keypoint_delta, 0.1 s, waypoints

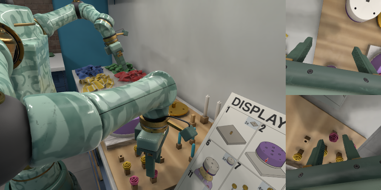R 26 363 367, 0 100 0, -36 0 -93, 41. L -109 240 925, 31 94 14, 40 0 -92, 91. Base. Camera 431, 0 40 91, 100 1 0

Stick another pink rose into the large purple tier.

R500504500500500500500500500 L500500500 B500500500
